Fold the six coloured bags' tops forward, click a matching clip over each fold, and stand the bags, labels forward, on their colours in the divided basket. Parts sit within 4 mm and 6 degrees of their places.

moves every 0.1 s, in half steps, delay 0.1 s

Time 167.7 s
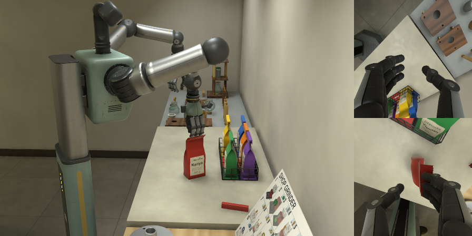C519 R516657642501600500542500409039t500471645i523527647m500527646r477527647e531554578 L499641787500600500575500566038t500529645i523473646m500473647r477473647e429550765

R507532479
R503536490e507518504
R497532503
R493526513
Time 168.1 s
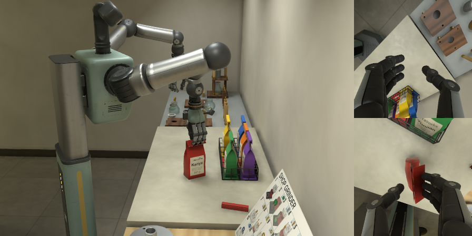C519 R518664639501600500542499409039t500471645i523527647m500527646r477527647e532558575 L499641787499600500575500566038t500529645i523473646m500473647r477473647e429550765

R490516516
R491508512500500500500
R494502507
hold
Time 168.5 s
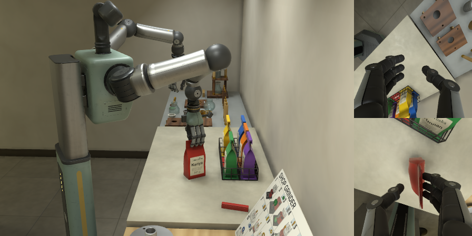C519 R516667642501600499543499410039t500471645i523527647m500527646r477527647e533561580 L499641787499600500575500566038t500529645i523473646m500473647r477473647e429550765

hold
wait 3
R499500496
hold
hold
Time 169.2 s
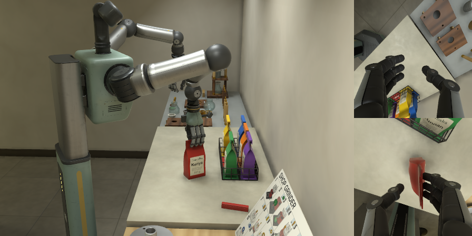C519 R516667642501600500543499410039t500471645i523527647m500527646r477527647e534561580 L499641787500600500575500566038t500529645i523473646m500473647r477473647e429550765

hold
R507466481t500496500i500504500m500503500r500504500
R516430461t500493500i500507500m500507500r500507500
R525406443m500506500
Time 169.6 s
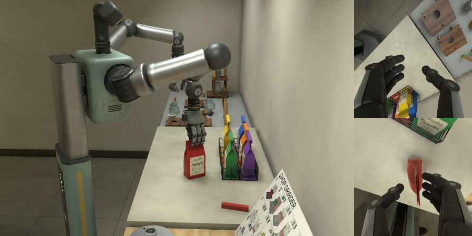C519 R517663640501600500543499410041t500470645i523529647m500529646r477529647e533559577 L499642787499600500575501566038t500529645i523473646m500473647r477473647e429550765

R531398428e458456400
R541414414499506502500e452470397
R550444403498514501500e451482403
R561488400498522501500e462508416
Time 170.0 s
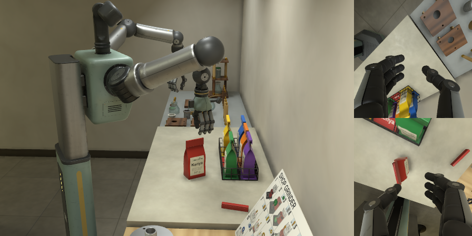C519 R525644624500600500540500408051t500465645i523534647m500533646r477534647e524551555 L499641787500600500575500566038t500529645i523473646m500473647r477473647e429550765

R570526398498528499500e472534425
R574552397496532499500
R575562404496532499500
R572570405496534499500
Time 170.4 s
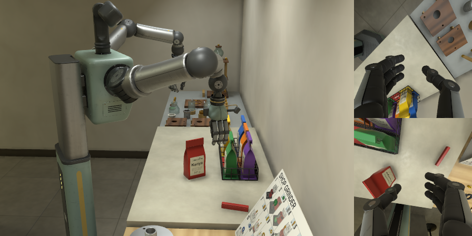C519 R540650602499600499520499402051t500465645i523534647m500533646r477534647e517557538 L499641787499600500575500566038t500529645i523473646m500473647r477473647e430551765

R567576408496536499500
R557588407496536499500
R542596412497534497500
R524604417497534497500e489570472
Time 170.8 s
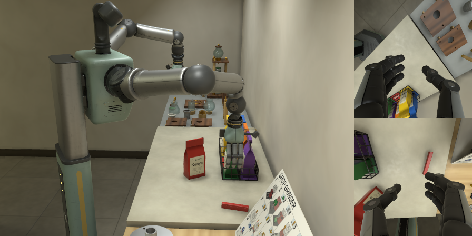C519 R554668582498600497494497400051t500465645i523534647m500533646r477534647e515569529 L499641786499600500575500566038t500529645i523473646m500473647r477473647e429550765

R509606426497532497500e487576472
R497592441497524497500e489558480
R493566463497516497500e496534493
R494536484499510498500
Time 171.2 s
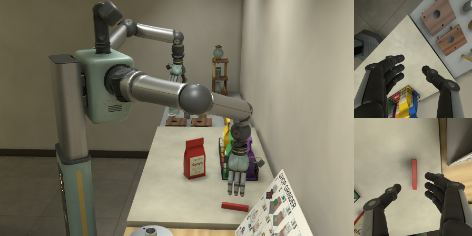C519 R555688567498600495474495404051t500465645i523534647m500534646r477534647e511583524 L499641786499600500575500566038t500529645i523473646m500473647r477473647e429550765

R497510497
hold
hold
hold
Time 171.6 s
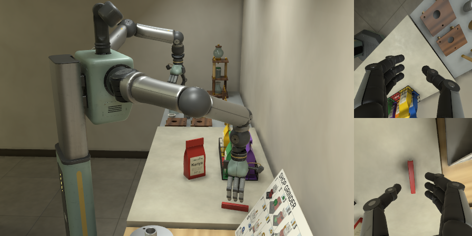C519 R555692566498600495471495404051t500465645i523534647m500534646r477534647e511585523 L499641786499600500575500566038t500529645i523473646m500473647r477473647e430551765

hold
R498498501
R497498503
hold
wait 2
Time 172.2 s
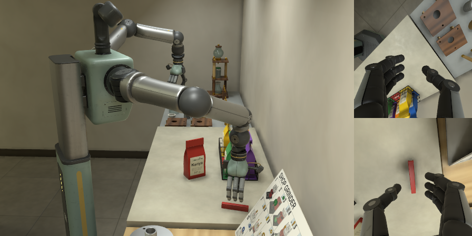C519 R555692567498600495471495404051t500465645i523534647m500534646r477534647e511585523 L499641786499600500575500566038t500529645i523473646m500473647r477473647e430551765

R498520501t500504500i500497500m500497500r500497500
R499542502t500507500i500493500m500493500r500493500
R499548502t500510500i500490500m500490500r500490500e515520514 Le506502500
R499544502t500512500i500488500m500489500r500489500
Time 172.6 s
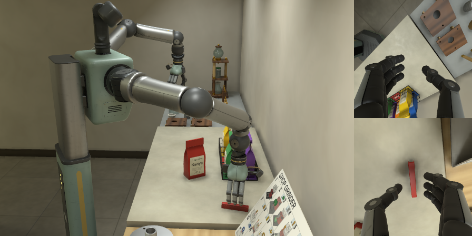C519 R555697567498600495471495404044t500468645i523530647m500530646r477530647e512586525 L499641786499600500575500566038t500529645i523473646m500473647r477473647e430551765

R496534499t500512500i500488500m500489500r500488500
R498518499t500512500i500488500m500488500r500488500
R498508499t500507500i500495500m500495500r500495500
Rt500511496i500494498m500495498r500495498
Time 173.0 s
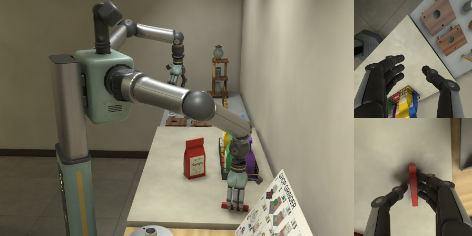C519 R555704567498600495471495404018t500481645i523516647m500516647r477516647e514589526 L499641786499600500575500566038t500529645i523473646m500473647r477473647e430551765

Rt500501500i500498500m500499500r500499500
Ri500495500m500496500r500496500
Rt500510496i500495498m500495498r500495498
Rt500526487i500488495m500488495r500487495
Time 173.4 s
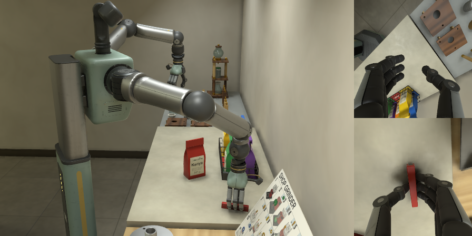C519 R555704567498600495471495404013t500483645i523513647m500514646r477514647e514590526 L499641786499600500575500566038t500529645i523473646m500473647r477473647e429551765

R498496501t500537475i500482491m500482491r500482491
R495480505t500535476r500482491
R491464512500498500500i500480491m500480492r500480491
R479450532500492500500t500533478m500480491
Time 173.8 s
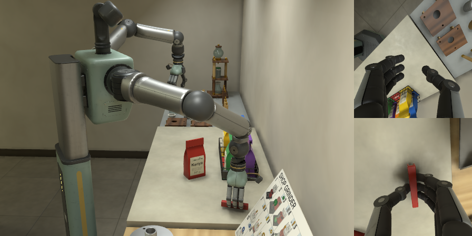C519 R554701568498600495472495404008t500488643i523513646m500514646r477514646e513589526 L499641786499600500575500566038t500529645i523473646m500473647r477473647e430551765

R467444555500486500500
R456436575498480499500
R450428590498472499500
R453428595498466499500e538468545
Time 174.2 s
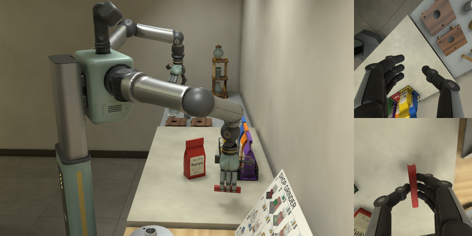C519 R547689581500600495483495402008t500488643i523513646m500514646r477514646e514586527 L499641786499600500575500566038t500529645i523473646m500473647r477473647e430551765

R454428598498462499500e545460559
R454428596498458501500e547448572
R453426595498458501500e544428584
R453426595498462499500t500533479i500479490e537410596
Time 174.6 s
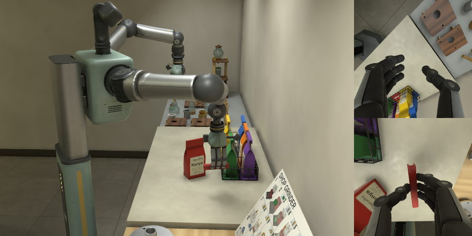C519 R538674602502600493513493401008t500488643i523513646m500514646r477514646e523578538 L499641787499600500575500566038t500529645i523473646m500473647r477473647e430551765

R449428592498466501500e527414596
R448428590498470501500e516416599
R449434584498474501500e506424595
R458450568499478502500e501448577
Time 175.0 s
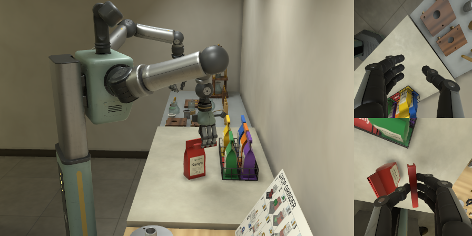C519 R527658622504600492536491407008t500488643i523513646m500514646r477514646e528559558 L499641787499600500575500566038t500529645i523473646m500473647r477473647e429551765

R468468550499484502500
R483484525
R496494507
R501500498502500501500
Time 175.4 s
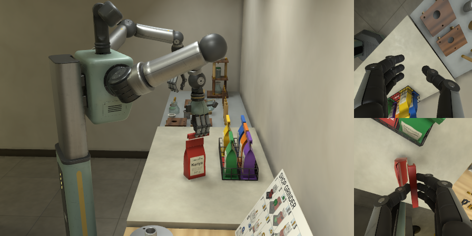C519 R522652631504600491545490411008t500488643i523513646m500514646r477514646e528551571 L499641787500600500575500566038t500529645i523473646m500473647r477473647e429551765

hold
hold
hold
hold
Rt500532480r500479490
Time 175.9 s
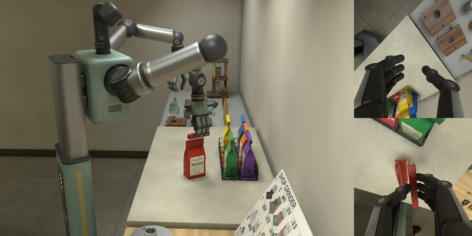C519 R522652631504600492545491411008t500488643i523513646m500514646r477514646e528551570 L499641787500600500575500566038t500529645i523473646m500473647r477473647e429551765

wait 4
R499498498
hold
hold
R493502511499502498500
R485506525497504497500i500478489
R481510534497504497500
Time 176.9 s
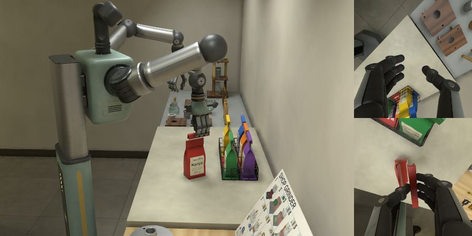C519 R522653632505600492545490411008t500488643i523513646m500514646r477514646e529551572 L499641787499600500575500566038t500529645i523473646m500473647r477473647e429551765

R483512533497504497500
R488514522
R493514511500502500500
R496516501
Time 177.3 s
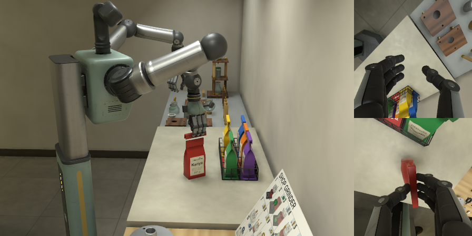C519 R519655639506599489542487410008t500488643i523513646m500514646r477514646e530551583 L499642787499600500575500566038t500529645i523473646m500473647r477473647e429551765

R497518497
R499518498
R499520498
R499524498
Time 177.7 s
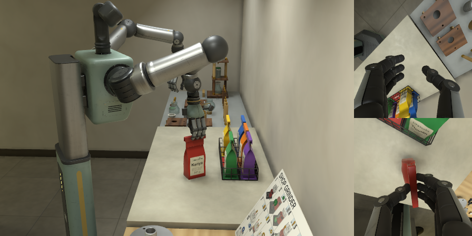C519 R519659639506599489542487410008t500488643i523513646m500514646r477514646e531554584 L499641787500600500575500566038t500529645i523473646m500473647r477473647e429551765

R499524498
R499520498
R501524498t500533478i500480491r500480491
R501522498
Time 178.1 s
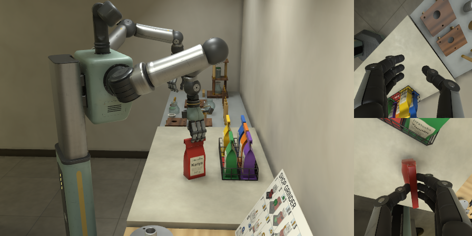C519 R518662639506599489541487410008t500488643i523513646m500514646r477514646e532556585 L499641787500600500575500566038t500529645i523473646m500473647r477473647e429551765

hold
hold
hold
R505484503502514501500e494486500
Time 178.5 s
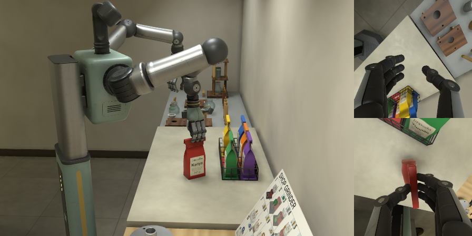C519 R518662639506599489542487410008t500489642i523514646m500514645r477514645e532556586 L499641787500600500575500566038t500529645i523473646m500473647r477473647e430551765

R511446515504530499500e485462494
R522418533507554498500e473440499
R531406549507578498500e475444510 L495494497
R538412560506590500500e475452524
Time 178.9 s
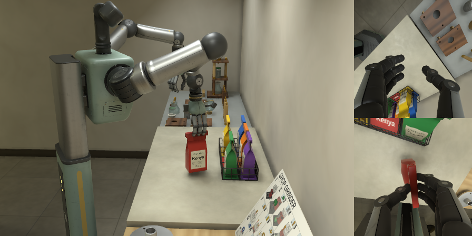C519 R522653643505599490520489403008t500488642i523514646m500514646r477514646e529549585 L500642787499600500575501566038t500529645i523473646m500473647r477473647e430551765

R545422565506596502500e479464534
R555438568505600503500e486480544
R563454568503600503500e488490553
R574476558501600502500e497508559
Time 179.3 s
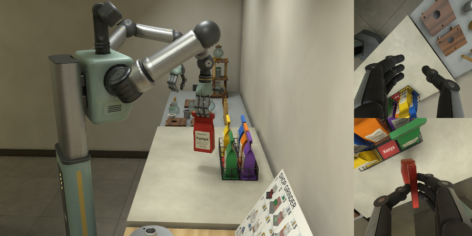C519 R531637658498600493451493413008t500488642i523514646m500514646r477515646e524541591 L499641787500600500575500566038t500529645i523473646m500473647r477473647e429551765

R582494550501598504500e508530558
R594516537499596504500e515548560
R595532523497588503500e511546561
R580540510497572503500e509544552
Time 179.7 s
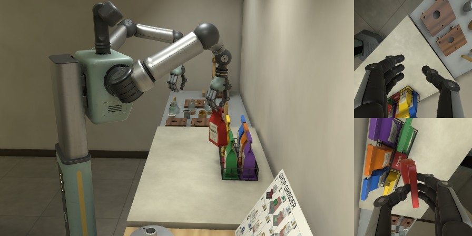C519 R549635669491600497406491468008t500488642i523514646m500514646r477515646e525546604 L499641787500600500575500566038t500529645i523473646m500473647r477473647e429551765

R555536504499550502500e509540536
R525522498500526500500
hold
hold
